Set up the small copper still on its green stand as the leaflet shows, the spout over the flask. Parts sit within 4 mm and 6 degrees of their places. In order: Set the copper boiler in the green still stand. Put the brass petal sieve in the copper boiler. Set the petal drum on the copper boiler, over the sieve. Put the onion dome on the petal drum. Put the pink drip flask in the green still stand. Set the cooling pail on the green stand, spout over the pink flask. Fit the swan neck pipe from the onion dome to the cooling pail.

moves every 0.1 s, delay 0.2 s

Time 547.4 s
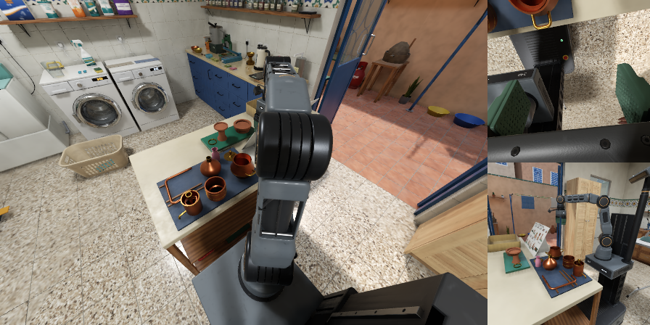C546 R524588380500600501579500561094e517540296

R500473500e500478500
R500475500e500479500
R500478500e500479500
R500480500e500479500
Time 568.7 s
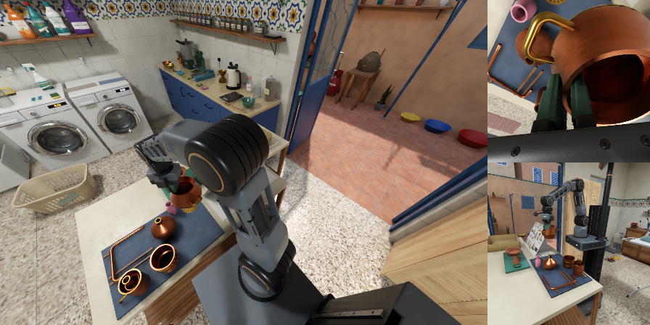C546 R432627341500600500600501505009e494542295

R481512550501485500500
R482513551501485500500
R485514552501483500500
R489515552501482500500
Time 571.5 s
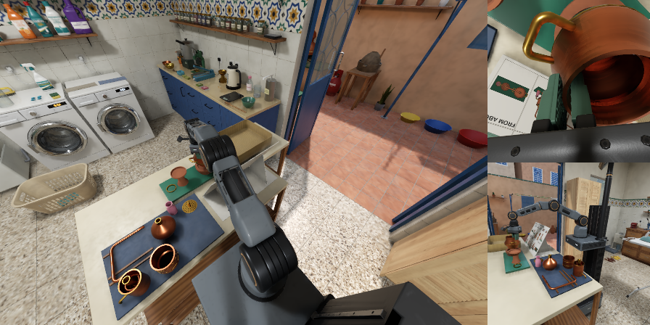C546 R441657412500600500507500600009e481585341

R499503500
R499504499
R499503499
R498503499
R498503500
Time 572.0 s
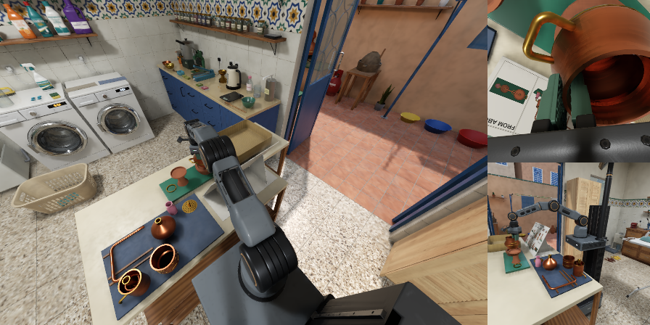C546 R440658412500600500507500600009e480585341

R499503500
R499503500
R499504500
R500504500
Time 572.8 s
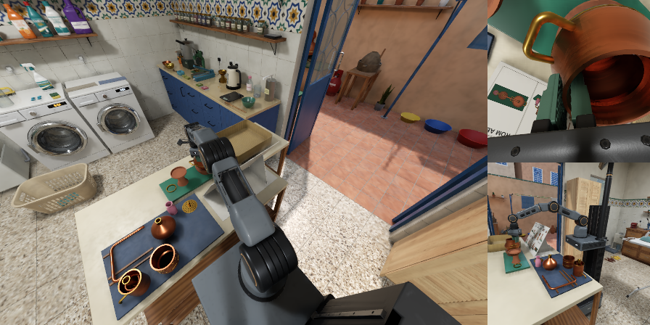C546 R439662412500600500507500600009e480587342

R501504500
R500504500
R500499500500500500500
hold
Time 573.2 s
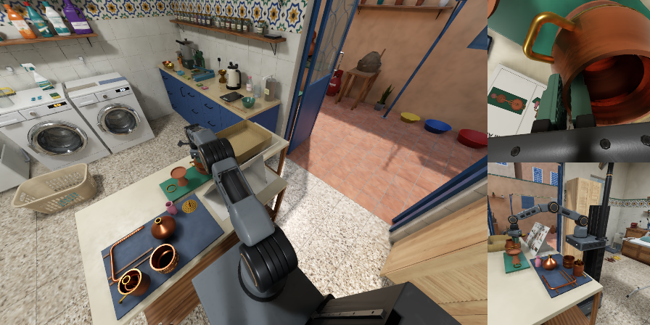C546 R439664412500600501507499600009e479588342

hold
hold
hold
hold
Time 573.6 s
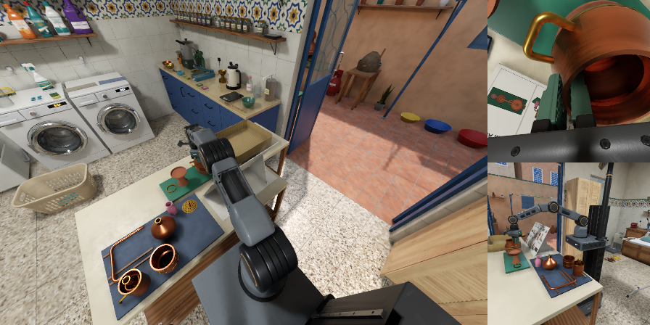C546 R439664412500600500507500600009e479588342

R500500500500500500523
hold
hold
hold
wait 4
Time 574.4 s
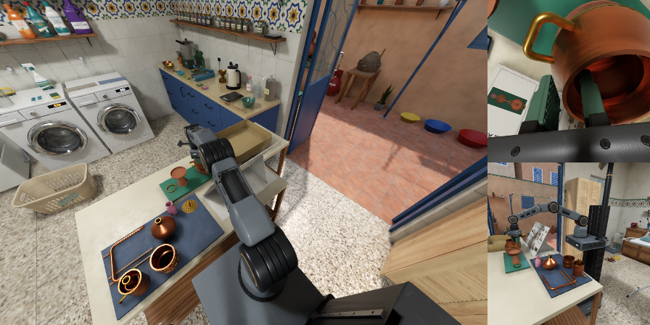C546 R439664412500600501507499600030e479588342

R501498500
R501491500
R500482500
R497473497
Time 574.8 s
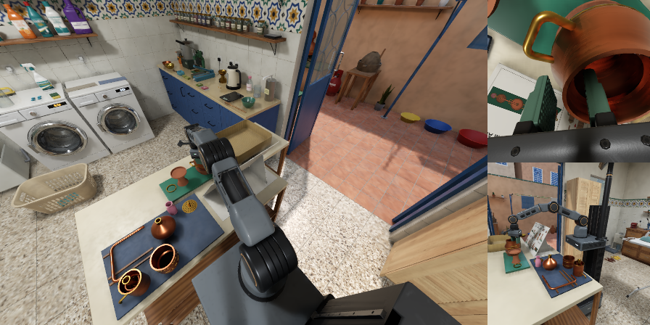C546 R440664412500600500507500600032e479588342

R493469494499501500506
R486476487500506502500
R479488480501512504500
R475497469501515505500
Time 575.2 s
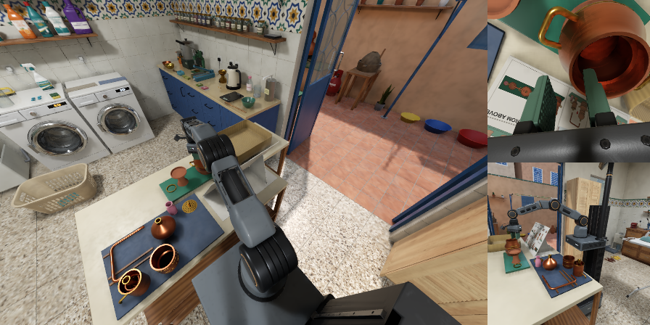C546 R437652410499600500509500600032e480583340

R476501459501516505500
R484502451501515505500
R494502447501514505500
R502502446501512504500
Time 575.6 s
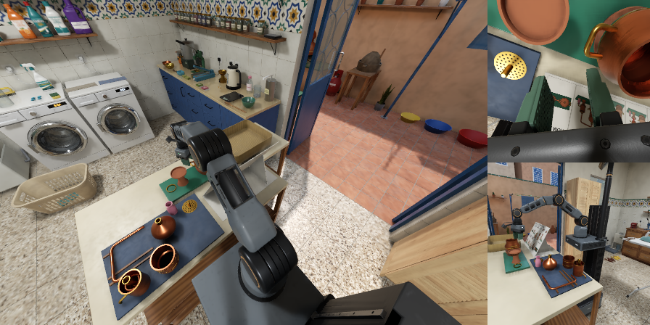C546 R428651395493600503530500595038e478573332

R505504446501511503500
R507511450501511503500
R507519455501511503500
R506528464500507502500
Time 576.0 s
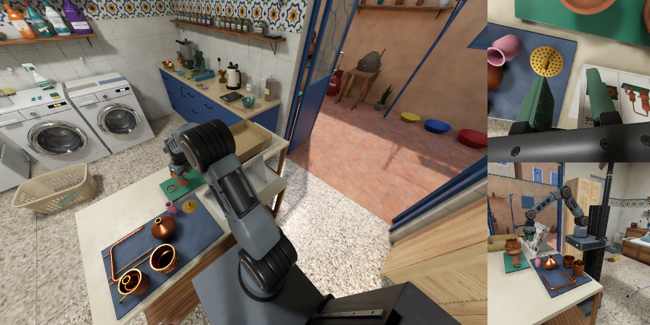C546 R428653373487599507547500588038e481558319

R505535473
R503540484
R502539491
R501530496
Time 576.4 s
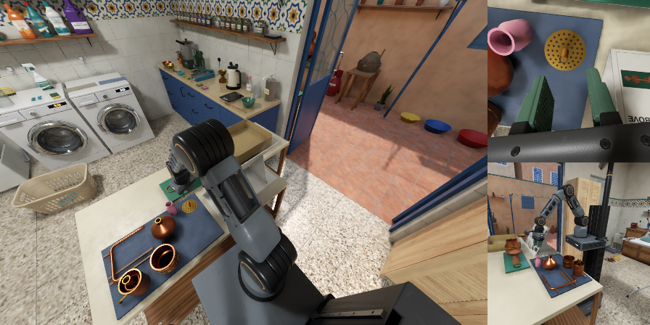C546 R431666359485599509554501584038e480555313

R501521499
R500510500
hold
hold
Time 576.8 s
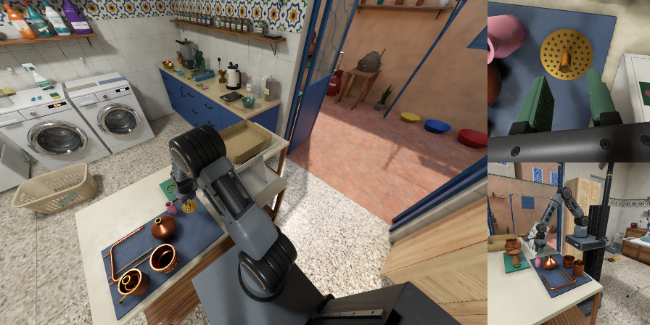C546 R431677357485599508554501584038e475561317

hold
R495504502501500500500
R491509502
R492515502
R496518501
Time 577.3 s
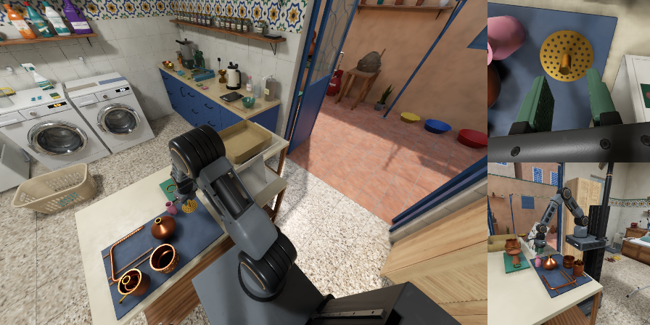C546 R430678358485598509554500584038e474562318

R499519500
R500519500
R500517500
R500513500
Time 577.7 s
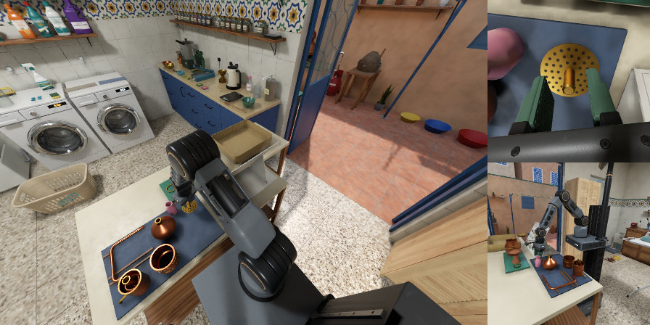C546 R428685358485598509554500584038e471567320

R501507500
hold
R500500500
R500500500500500500462
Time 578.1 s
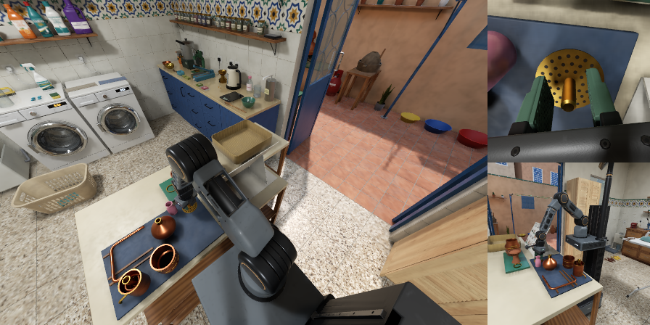C546 R428691358485598509554500584038e469571322

hold
hold
hold
hold
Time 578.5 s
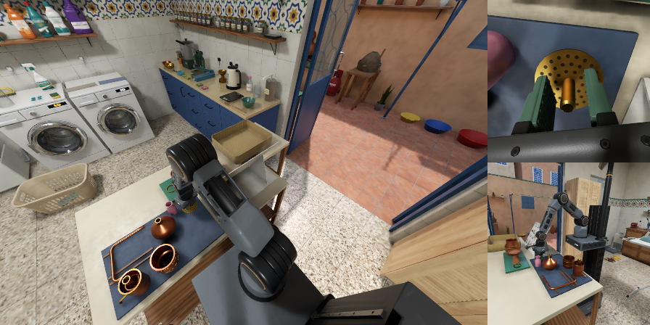C546 R428691358485598509554500584030e469571322

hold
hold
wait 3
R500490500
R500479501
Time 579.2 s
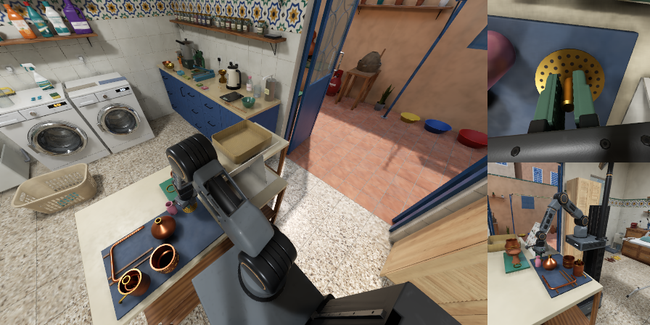C546 R428691358485598509554500584013e469571322

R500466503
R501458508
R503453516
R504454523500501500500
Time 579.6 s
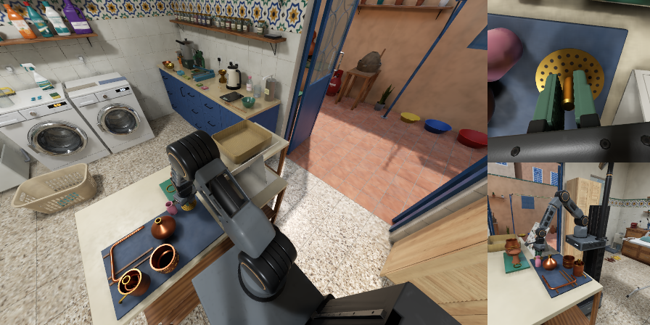C546 R428683359485598510554500584014e472566320

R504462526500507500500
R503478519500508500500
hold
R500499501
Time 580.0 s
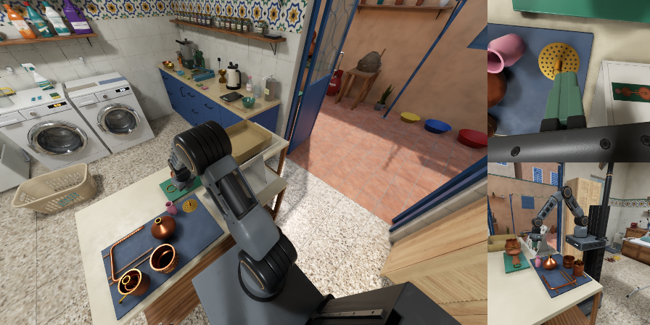C546 R429664367485598510557500582000e479558317

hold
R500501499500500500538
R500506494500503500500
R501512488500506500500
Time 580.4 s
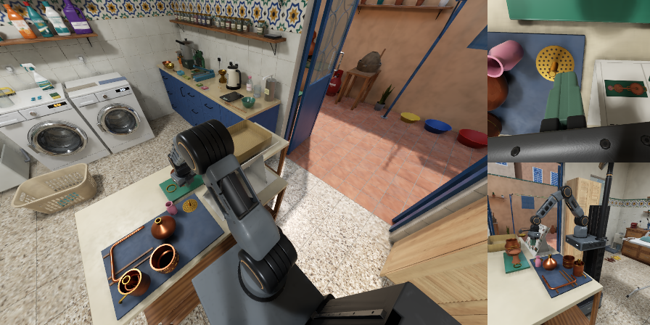C546 R430662369486598511560500580000e480558317

R501518481500509500500
R501522477500511500500
R501520479500510500500
R501515484500507500500
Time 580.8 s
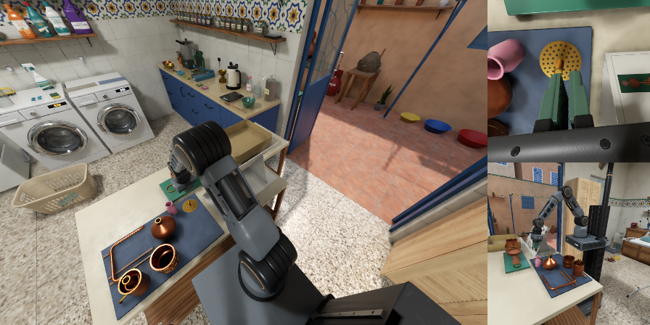C546 R430668363487598512568500573011e478558316

R501508492
R500503497
R500500500
hold
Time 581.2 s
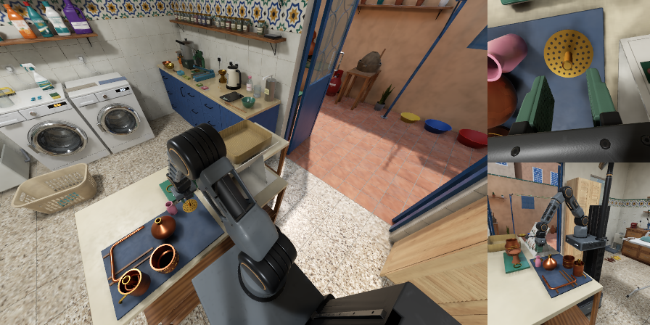C546 R430673358488598513574500567038e476559315

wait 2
R497508502500501499500
R495517504
R495522504
R497522502
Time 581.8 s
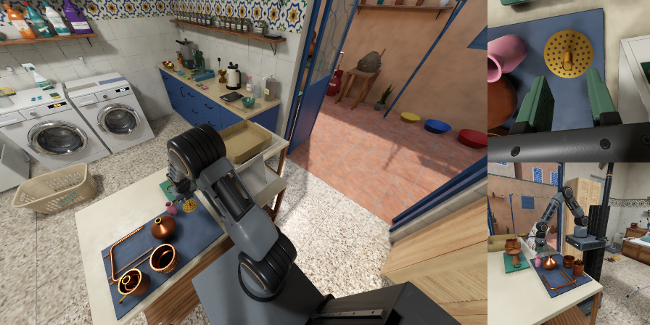C546 R430675358488598513574500567038e475560316

R499522501
R500522500
R500520500
R500516500
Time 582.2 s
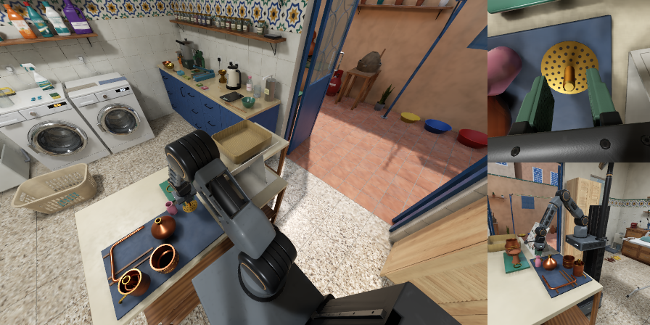C546 R428684359489599513575499567038e470566319

R500510500
hold
hold
R500499500500500500462
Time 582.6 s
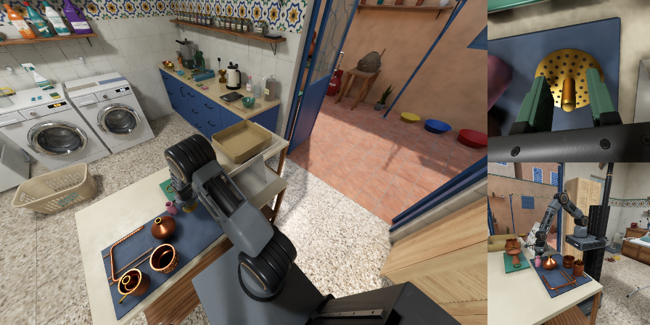C546 R428691359489599513575500567038e468571322

hold
hold
hold
hold
hold
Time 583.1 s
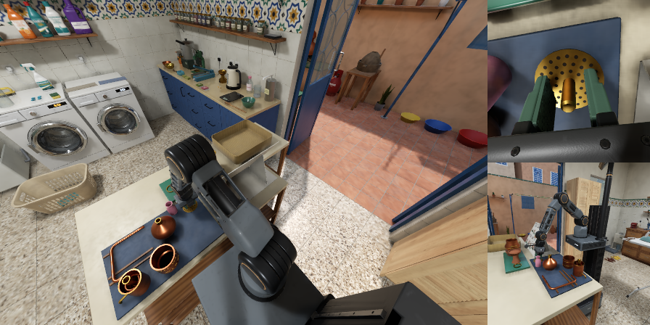C546 R428691359489599513575500567029e468571322

hold
hold
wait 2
R500491500
R500481500
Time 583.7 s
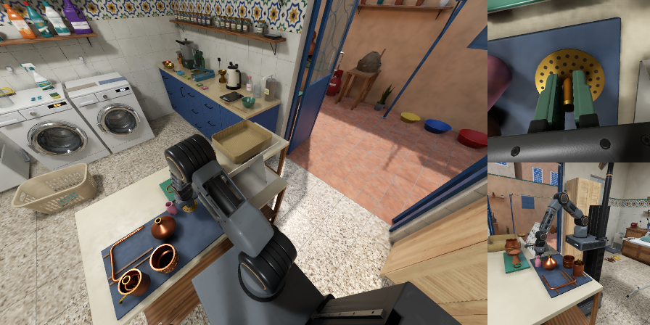C546 R428691359489599513575500567013e468571322

R500468501
R500459503
R501453508
R502451513
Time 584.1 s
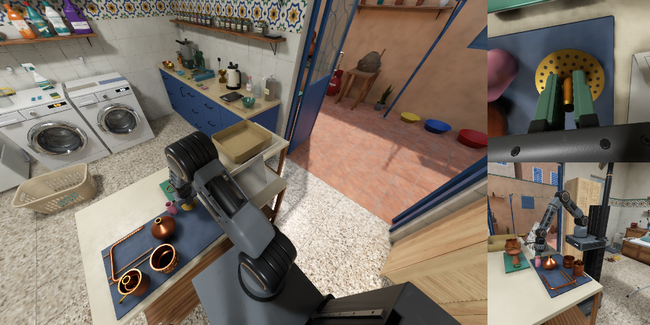C546 R428684359489598513574500567013e471566319

R503452520
R504456526500501500500
R505465529500508500500
R505475529500514500500
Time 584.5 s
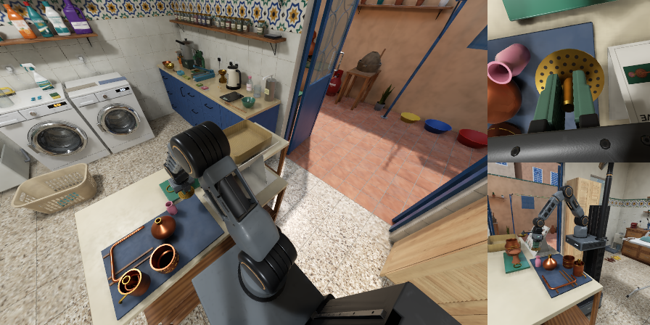C546 R429663364489598513574500567013e479557315

R506482531500518500500
R507486534500519500500
R508489541500518500500
R508492546500518500500
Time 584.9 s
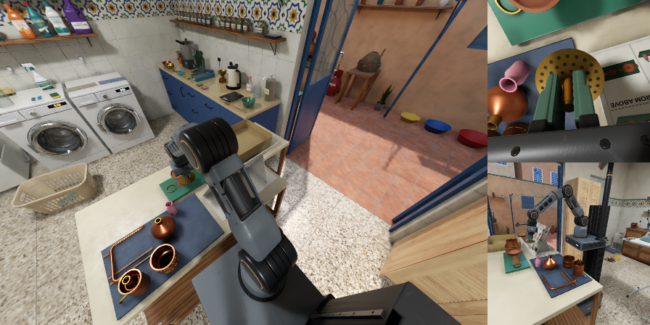C546 R432651377491599515585500553013e482556317

R508494547500518500500
R509495546501518500500
R508497542501519500500
R507498537501518500500
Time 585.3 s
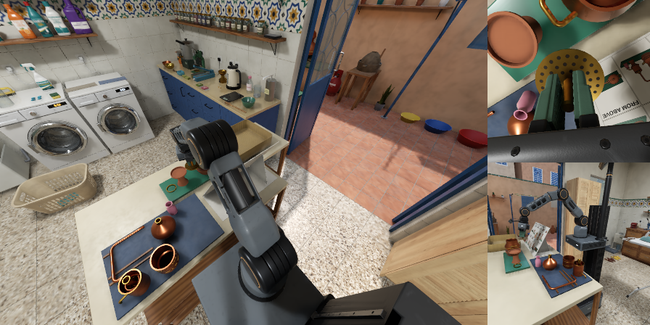C546 R435647395495599516596500528013e482563325

R506499533501516500500
R506501531500513500500
R506505529500508500500
R505509527
